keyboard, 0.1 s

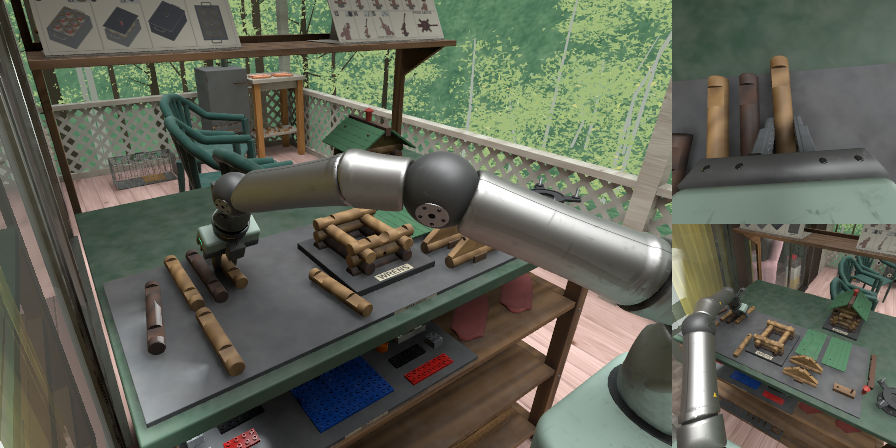R -237 477 782, -28 87 41, 83 0 56, 26. Camera 504, 0 44 90, 100 0 0

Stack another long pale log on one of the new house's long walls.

> r7 x10
